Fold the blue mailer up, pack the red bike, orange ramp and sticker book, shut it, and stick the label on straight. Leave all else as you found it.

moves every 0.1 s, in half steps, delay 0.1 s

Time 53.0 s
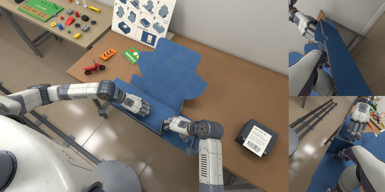C559 R523696310500600500418500558096t515488623i521604625m504606625r488607622l472604602e537661219 L480698344524592532416502555079t516500625i521406625m504406625r487405622l473404606e369663348

R435498522502488500500i501502499e481522530 Lt504500500
R457500509500492500500
Ri501503499
R514492503500502502500 Li506496500
R533478501500508502500
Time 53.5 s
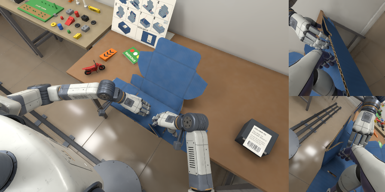C559 R512695314501600500415501552096t515488623i521606624m504607625r488607622l472604602e534665226 L480698344524592532416502555079t516500625i521406626m504406625r487405622l473404606e369663348

R546456496500512500500 Lt503500500
R547438490500512500500 Li506495499
R544424479503512505500
R541420466505514507500i500499500
R538440441506514510500 L498520500t503501500
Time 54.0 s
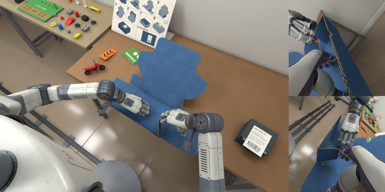C559 R522681311499600502420498560096t515488623i521607624m504607625r488607622l472604602e538660224 L480698344524592532416503555079t515500624i521406625m504406625r487405622l473404606e369663348

R537468418506516510500 L498504502
R536494404506516510500e483472375 L502474502491498510500
R534508397506516508500e468474372 L505444503484494515500
R531522398506516508500e451480380 L512420509476488515500t498500500i498501500
R531536400506516508500e435490391 L514422511471486518500t497500500i495503500
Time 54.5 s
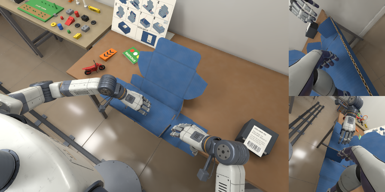C559 R530675290492599508429489570096t515488623i521606624m504607625r488607622l472604602e537653199 L480692344517595526415501552082t518501624i527402625m504406625r487405622l473404606e372661351

R531550409508514510500e422506410 L512434511469480518500i495504500
R527564416510514510500 L509444506472474514500
R522564431510512509500 L501458496479468510500
R516556446507510506500 L497470487486462507500
R509534471503506503500 L492484482493460505500
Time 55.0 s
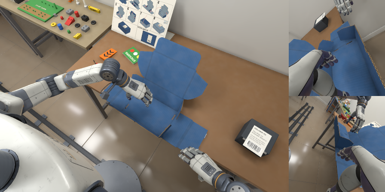C559 R536688271486597518439477576096t515488623i521606624m504607625r488607622l472604602e519655179 L481678344503600506406501534080t515501624i522405625m504406625r487405622l473404606e381657356

R505518489 L490492481496458501500
L488496479498460500500
L489496477498460500500
L489496477498460500500
L489496477498458502500
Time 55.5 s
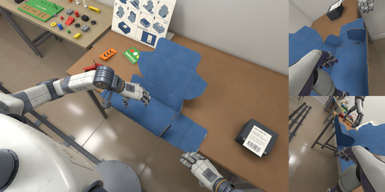C559 R537691268486597519441476577096t515488623i521606624m504607625r488607622l472604602e515656177 L479675339501600503400501499080t515501624i521406625m504406625r487405622l473404606e381661352

R500500500 L489496477498458502500
L487496477500460500500
L487496477500460500500
L487496477498458500500
L489496477498458500500
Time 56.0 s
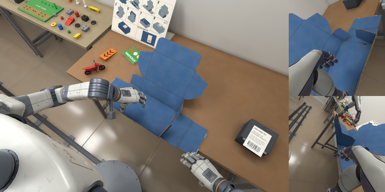C559 R537691268486597519441476577096t515488623i521606624m504607625r488607622l472604602e515656177 L476674334500600502406501465080t515501624i521406625m504406625r487405622l473404606e383666347

L488500479498460500500
L490512481500460500500
L492528482500462502500
L494546488500468502500
L497560493500474500500
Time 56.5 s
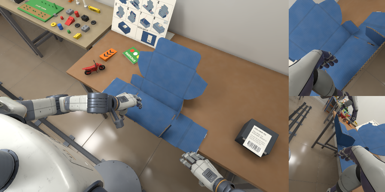C559 R537691268486597519441476577096t515488623i521606624m504607625r488607622l472604602e515656177 L473677329500600500423500436080t515501624i521406625m504406625r487405622l473404606e388672339

L498562500500480500500
L500554500500484500500
L500534500
L500514500500496500500
hold
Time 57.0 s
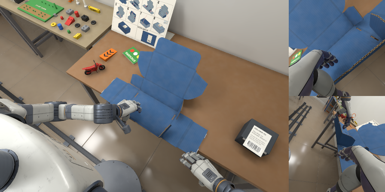C559 R537691268486597519441476577096t515488623i521606624m504607625r488607622l472604602e515656177 L473689328500600500433500426080t515501624i521406625m504406625r487405622l473404606e384676332

hold
L500500500
hold
hold
R498498498
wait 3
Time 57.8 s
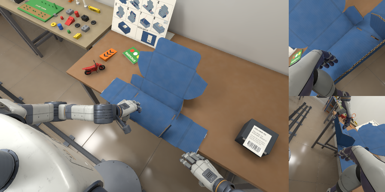C559 R537691268486597519441476577096t515488623i521606624m504607625r488607622l472604602e515656176 L473689329500600500433500426080t515501624i521406625m504406625r487405622l473404606e384676332

R498506502502500502500t500503501i500495502m500496500r500496500l500498501 L502500502498500502500t500496500i500506500m500504500r500503500
R495514503503502503500t500511501i500483502m500487500r500488500l501491505 L503500503497498503500t500495500i500507500m500505500r500504500l500502501
R495518505505504503500t500511501i500484501 L503500505495496503500t500495500i500507500m500505500r500504500
R495520505505504503500t500512500m500489500r500490499l500494503 L503500503495496503500t500495500i500507500m500505500r500504500l500502501
R493520505505504505500t500505501i500502500m500499500r500494500l500495502 L503500503495496505500t500495500i500507500m500505500r500504500l500504502
R493520505505504505500t500519500i500494500m500494499r500495500l500496502 L503500503t500495500i500506500m500505500r500504500l500504502
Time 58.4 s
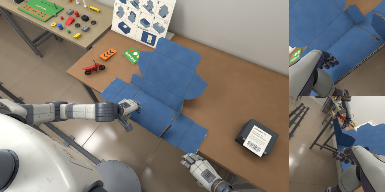C559 R536694269484596522443473577077t515500624i521589625m504594625r488595622l473596607e513658177 L473689329498600497434497425068t515496624i521414625m504412625r487409622l473406607e385676332

R495524505507504504500t500505500i500497500m500499500 L503500505495498503500t499496500i500506500m499505500r500505500l500504501
R495530505509506504500t501516499i500489500m500495500 L501500504495496503500t499496500i500505500m499505500r500505500l500506501
R493534505509506506500t500492499i500503499m500499500 L501500504495496505500t500496500i500505500m500505500r500505500l500504500
R491534504509506506500i500504500 L503500503495496505500t500496500i500505500m500505500r500505500l499500499
R493534503509506506500 L503500505495498505500t500496500m500505500r500505500l499497498
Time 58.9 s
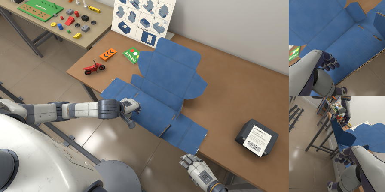C559 R534700270481594529447466578057t516514625i521583626m504589625r488590622l473592608e507662178 L474689330495600493437491423053t515489624i521423625m504420625r487417622l473417611e388676332

R493534503509506506500 L503500505495498503500t500496500i500504500m500505500r500505500l499497498
R496534501509508506500 L503500505495496503500t500496500i500504500m500505500r500505500l499497498
R498534502509508504500 L503500503495496503500t500496500i500504500m500505500r500505500l499497498
R498536500509506504500 L503498503495496503500t500501500i500504500m500505500r500505500l499492498
R498536500509506506500 L503500505497498505500t500501500i500503500m500505500r500506500
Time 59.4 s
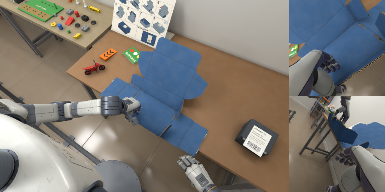C559 R533708271478590537454457578070t515504624i521589626m504589625r488590622l473592608e501666180 L475689331492599489439486422040t515484624i521430625m504427625r487424622l473418611e391676332

R498532502509506506500 L503500505495498505500i500503500m500505500r500506500
R499530504509506504500 L503500505495496503500i500503500m500505500r500506500e510496509
R500528508509506504500 L503500503495496503500i500503500m500505500r500506500
R502526511509506504500 L501500504497496503500i500503500m500505500r500506500e509490516
R503524513507506504500 L503500505495498505500i500503500m500505500r500506500e508486518
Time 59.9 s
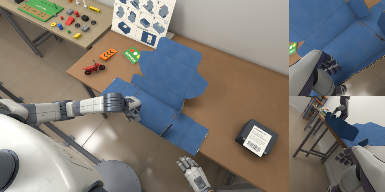C559 R532716272476586545459449576070t515504624i521589626m504589625r488590622l473592608e496670183 L475689332489598485442481421035t515485624i521434625m504435625r487433622l472410609e393675333

R504522511507506504500 L503500505495498505500i500504500m500505500r500506500e506486520
R503516513507504504500 Li500501501m500505500r500506500
R505510513505502503500 Li500498500m500505500r500506500
R507506516503502503500 Lm500505500r500506500
R507504516 Lm500505500r500506500
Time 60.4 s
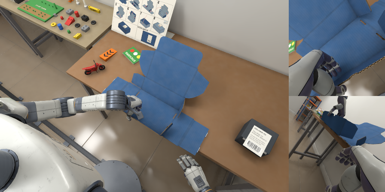C559 R533720275475582551464443574070t515504624i521589626m504589625r488590622l473592608e495673188 L475689332487597482443477421030t515485624i521437626m504443625r488442622l472410609e395673336

R506502518502504500500 Lm500505500r500505499
R507500516502502500500 Lt501487499i499505499m500502499r500500499
R504500511502502500500 Lt502473495i499512497m500504497l500501500
Lt503461488i499518494m501507495
Lt504464485i499519493m501510495r500502501l501502501
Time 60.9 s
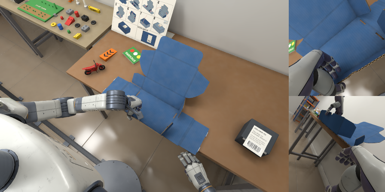C559 R535721279475581553466441574070t515504624i521589626m504589625r488590622l473592608e496675191 L475689332487597482443477421014t516474624i521440624m504449624r488447621l472410609e395673336

Lt503475489i500514494m501515493r500504500l501503501
Lt502478490i500513495m501517492r500505500
Lt502476489i499514494m501518491r500505500l500501500
Lt502474488m501518491
R505494503500498500500 Lt502472486i496514494
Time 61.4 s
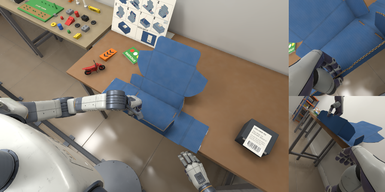C559 R535721279476581553466441574070t515504624i521589626m504589625r488590622l473592608e496675191 L476688332487597482443478421000t517464622i524451622m504450625r488450622l472414610e395673336

R516480510500494498500
R525462516503490497500 Lt502470485r501506497l500501500
R520440513504488493500
R512426509507486489500
R507422506507482487500 L498504500500498500500
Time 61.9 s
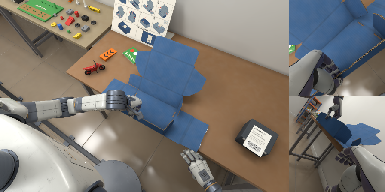C559 R538714281475581553461441571070t515504624i521589626m504589625r488590622l473592608e501674192 L476688332487597482443478421000t516464622i519452622m503452625r487454621l472414610e395673336

R506430510507476485500 Lr501502499l500501500
R507448516507470485500
R506462520508466483500
R507466522508464483500
R504462530508466483500
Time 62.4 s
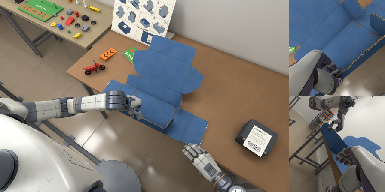C559 R539699284474581553440443557070t515504624i521589626m504589625r488590622l473592608e511670193 L476688332487598482443478421000t516464622i519452622m503453625r488454621l472415610e395673336

R500454543503468486500
R497446557499472487500
R497440567495478487500 Lt502471486i501514493m503516490l500501500
R492440572494486488500
R487440577496492491500
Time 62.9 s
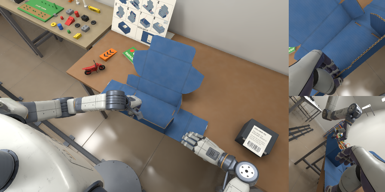C559 R539688295471583547421451538070t515504624i521589626m504589625r488590622l473592608e524667204 L476688332487598482443478421000t516464622i519452623m503453625r488454621l472416610e395673336

R480444578495496493500 L498504500
R476450579497500493500
R471458575497504493500
R461470571499508494500
R454482567502508492500
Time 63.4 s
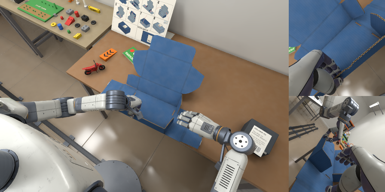C559 R535675313476587543417459538070t515504624i521589626m504589625r488590622l473592608e532666219 L476688332487598482443478420000t516465622i520452623m503453625r488454621l472416610e395673336

R451496563504506493500 Lr500501500
R452508557504504493500
R456518549504502493500
R467524538506502493500
R480528524505502495500 Li499515492m503517489r500501499
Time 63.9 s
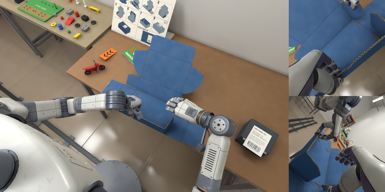C559 R524674328483588545416463541070t515504624i521589626m504589625r488590622l473592608e529668229 L476688332487598482443478420000t516465622i520452623m503453625r488454622l472416610e395673336

R493526511503500497500
hold
R502506500500500498500
hold
hold
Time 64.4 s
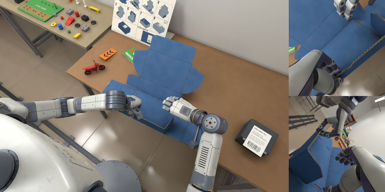C559 R522679331486587547415465540070t515504624i521589626m504589625r488590622l473592608e527670230 L476688332487598482443478420000t516465622i521452623m504453625r488454621l472416610e395673336

R502480490500502502500 Lt501471487
R507464477497504503500
R519470443495510505500
R530494413490514508500
R535510393488518509500 L496504499500502502500
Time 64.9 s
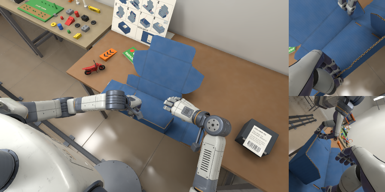C559 R523674327486588546417464543070t515504624i521589626m504589625r488590622l473592608e529669225 L476688332488598482443478421000t516465623i521452623m504453625r488454621l472416610e395673336

R535514389487518511500 L492504500500506502500
R533518391487518511500 L490504500500508502500
R528524394485518511500 L490504500500508502500r501503498
R520536396485520511500 L490504500500508502500
R511546396483520511500 L489504502500508500500
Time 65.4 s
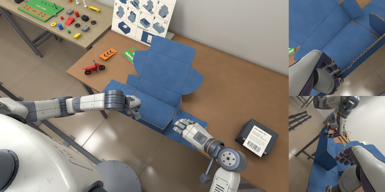C559 R531678300485591539428463559070t515504624i521589626m504589625r488590622l473592608e525665200 L474688332486598483440478423000t516465623i521452623m504453625r488455621l472416610e393673336

R505556398483520513500 L487504501500508500500
R501556404483518513500 L487504501500508502500t500471487m502517489r500501500
R500552418485516511500 L492504500500506502500
R500540436490512508500
R500524465493508505500
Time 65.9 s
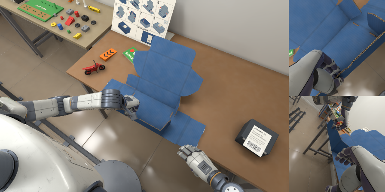C559 R533690276481594530443465574070t515504624i521589626m504589625r488590622l473592608e511662181 L472688332485598483435478427000t517465623i521452623m504454625r488456620l472416610e390673338

hold
R500502500
R500500500
hold
R500502502 Lt499485494i499508496m501509494r500499500
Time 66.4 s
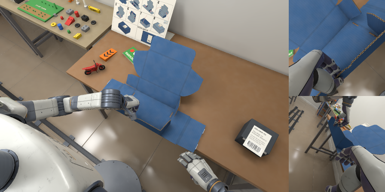C559 R532693271480594528446466577070t515504624i521589626m504589625r488590622l473592608e508661178 L472688332485598484435478427000t517465623i521452623m504454625r488457620l472416610e390673338

R501508504502498500500 L497504497t500501500i500501500m500501500r500501500
R505512505 L495502495t500502500i500498500m500498500r500498500l500498500
R505514505 L495502495t500503500i501496500m500496500r500496500l500495500
R503516505500498500500 L495500497t499509500i501487501m500484499r499483501l500493499
R503518505502498500500 L495500497t498524501i500473502m500469500r499465503l501486495
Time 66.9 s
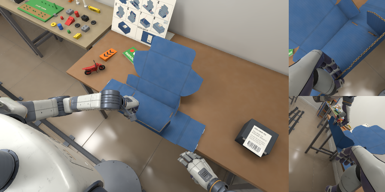C559 R533696272480594528446465576070t515504624i521589626m504589625r488590622l473592608e508662179 L471688331485597483435478427004t517469623i521449623m504451625r488454620l472412610e390673337

R503522505503498503500 L497486495500500498500t498527501i500471502m501469501r497465502l499488495
R503528505503500503500 L497466495505502495500t499516500i500477501m501481500r499478500l500491496
R503534505505502503500 L500444498510502490500t500503500m500490500r501492499l500496498
R503536505505502503500 L502434502513502489500r502496499l501499500
R501536504507502506500 L516442522513502487500r501497500l501502501e519480527
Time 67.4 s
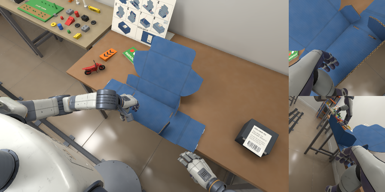C559 R534702273478592531446462575070t515504624i521589626m504589625r488590622l473592608e508664181 L471681331489599488434484427060t515492624i521416625m504418625r487418622l472399604e391672338

R502536502507502506500 L536466551513502489500l500505502e513476532
R502536502507504504500 L551490575510502490500l500506503e509474531
R500536500507506504500 L557502585508502492500l500506503
R496536499509506506500 L551518575508502492500l500508503
R497536497509506506500 L540542560508502494500l500506502
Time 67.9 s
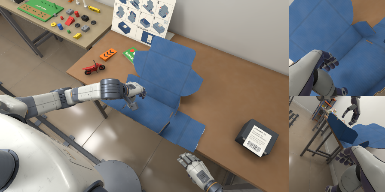C559 R534711274475589538450455574070t515504624i521589626m504589625r488590622l473592608e504668184 L481676345497600497432496427060t515491624i521416625m504416626r488415622l472406607e394667345

R498532500509506506500 L526566539l500503501
R498528500507506504500 L512584519l500502500
R498522500505504503500 L503588505l500502500
R498518500505504503500 L498584500
R500516500 L498568498
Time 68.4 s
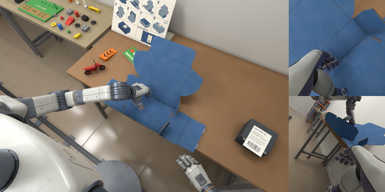C559 R533717274473586544455448573070t515504624i521589626m504589625r488590622l473592608e500671187 L486692352499600500431499428060t515491624i521416625m504416626r488415622l472413609e390669343

R498516500503502503500 L500554500
R500514500 L500538500e489504495
R498508500502502502500
L497528497500500502500m501497501
hold
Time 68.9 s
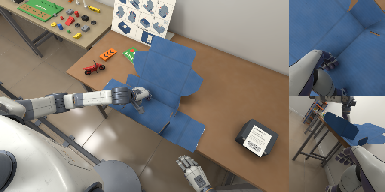C559 R532720274472584547458445572070t515504624i521589626m504589625r488590622l473592608e499672188 L486699352501600500431500428060t515492624i521416625m504418625r488415622l472413609e388670341

Li500500501
Lt500498501m501496501
hold
R503502503
R505502503 L498528500m500497501
Lt501499501
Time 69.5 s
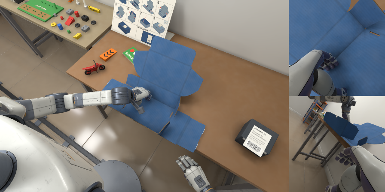C559 R533720274472584547458445572070t515504624i521589626m504589625r488590622l473592608e498673188 L486699352501600500431501427060t514491624i521416626m504416625r488415622l472413609e388671341

Lm500497501
hold
hold
L496504499t502500500i500499500
L495478495500500502500t501505500i500494500m500493501r500495500l500496499
L490446481495496505500t500515500i500488501m500486501r500485501l500489496
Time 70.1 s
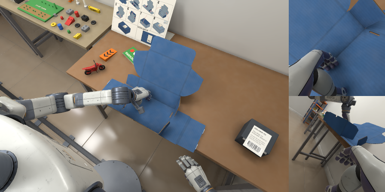C559 R533720274472584547458445572070t515504624i521589626m504589625r488590622l473592608e499673188 L486698352500600500431499428061t515491625i521415626m505414626r488415622l472413609e388670341

L482420463490492510500t500520498i500481498m500481499r500481500l500484494
L470420444484492515500t500516498i500486498r500487499
L462432432480492518500i500491498r500491499
L458456425477494521500l500498499e532498495
L457482427474498523500e521490509
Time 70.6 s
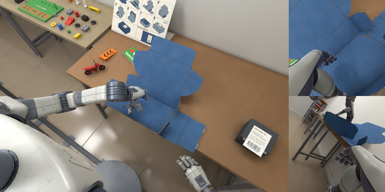C559 R533720274472584547458445572070t515504624i521589626m504589625r488590622l473592608e499673188 L479682340491599488436485424096t515512623i521394624m504394625r487394622l472396603e395670341

L469520448472500524500e507480524
L485550476471500526500e499476533
L498560498477500521500e496478528
L503554505485500513500e495488515
L503544505
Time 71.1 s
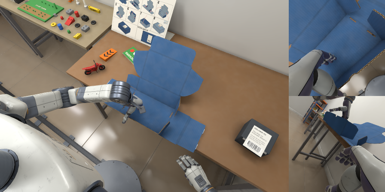C559 R533720274472584547458446573070t515504624i521589626m504589625r488590622l473592608e499673188 L474689331473591468442459430096t515512623i521394624m504394625r487393622l472396602e397666345

L502538502498500502500
L500524502
Lm500497501
Lm500495501
Lt500496501m500494501
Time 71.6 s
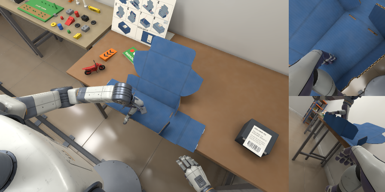C559 R533720274472584547458445572070t515504624i521589626m504589625r488590622l473592608e499672188 L475693332474591468442459430096t515515622i521395624m504398624r487393622l472396602e395666346

L497518497495500505500m500493501
Lt500495502m500492501
Lm500491501
Lm500490501
Lt500495501m500489500
L496520499i500503501m500494501r500502500l500501500
R505502515502502500500 L498520502492500506500t500498501i500508501m500502500r500505500l500503502
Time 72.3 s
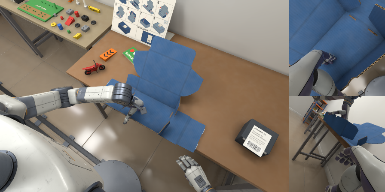C559 R533720274472584547458445572070t515504624i521589626m504589625r488590622l473592608e499673188 L475693332474591469442459430096t515512623i521394624m504398626r487393622l472396602e395666346

R510504535505504503500 L499520504488500509500m500503499
R514492548508504502500 L501518504485500511500t500492502i500502501m500498500r500507500l500504503
R516472549508500500500 L503518505485500511500t501475504i500506502m500502501r500506500l501505502
R513446534507496495500 L503518505487500511500t501462504i500511503m500504501
R511430517508494492500 L503520505487500513500t501466502i500511502m500504501e513492507
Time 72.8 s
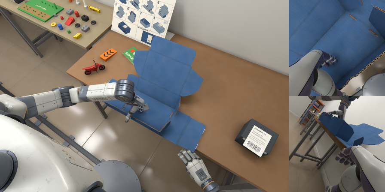C559 R535717282472581552459442570070t515504624i521589626m504589625r488590622l473592608e500675193 L476693333471589464443454432084t515502625i520404627m504402625r488402622l472402606e397665346

R508424510507488489500 L500520502t501481499i500509500m500504500r500503500l500502501e510490509
R508430512507480487500 L498522502491500510500t500491499i501506500m500501500
R508442518507472485500r499501499 Lt500500499i501500499m500498500
R507458522507468485500 Lt499506500i501493499m500495500
R505464524507466485500 Lt499506500i501491499m500494500
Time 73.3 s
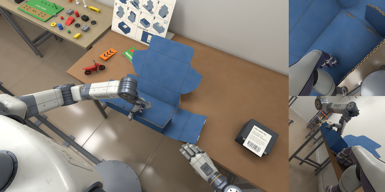C559 R537701285473581553443443559070t515504624i521589626m504589625r487590621l473590609e507672193 L476693334468587461445450433064t517490625i520414627m504408625r488405622l472405607e399663348

R504466528508464483500l499502499 Lt499505500i501490499m500493500
R502460537505466485500 Lt499504500i501489499
R499450551501470486500r500500501 Lt499503500
R496442565495476487500r500501501l499503499 Lt499502500m500493501
R491440574492482488500l498504499 Lt499499499i501492498m500496500r500503500l500502501
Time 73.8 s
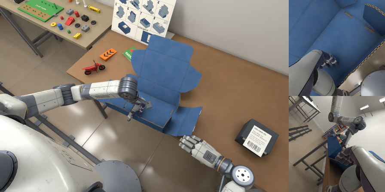C559 R537689294470583547421450537070t515504624i521589626m504589625r488589622l473591608e522669204 L476693334468587461445450433076t516500625i520411627m504406625r488405622l472405607e399663348

R486442579494490490500
R482444580495496493500
R476448581495500493500r498501500l501498501 L493518494t499498500i500498499m500500501r500503500l500503501
R468456577495504493500r498501500 Lm500501501r500503500l500503501
R467464573497508493500r499500500 Li501500500r500503500
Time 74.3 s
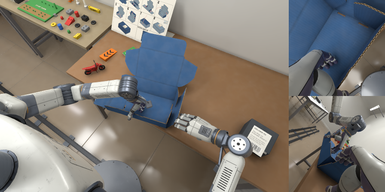C559 R532677311473587542416458534070t515504624i521589626m505588625r488590622l472593608e530667217 L477693335469587461445450433077t515498624i520407625m504405625r488409622l472408608e399663348

R467472564499508494500
R474484543501506496500r501500500
Rm500502501
Rm500501500
hold
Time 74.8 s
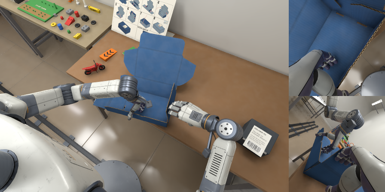C559 R527672321479588543416461538070t515504624i521588626m504590625r488590622l472592608e531667225 L477693335469587461445450433075t515497624i520408625m504406625r488411622l472409608e399663348

Ri500502499m500499500
Ri500503499
hold
Ri500503500
R500502502
Ri500503500
hold
Ri500503500
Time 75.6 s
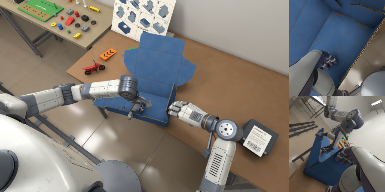C559 R527672321478588543416461538070t515504624i521589625m504589625r488590622l472592608e530667225 L477693335469587461445450433075t515497624i520408625m504407625r488411622l472409608e399663348

hold
R501502504500498500500
R504500517500490500500
R509500531500480500500
R512502546498472500500
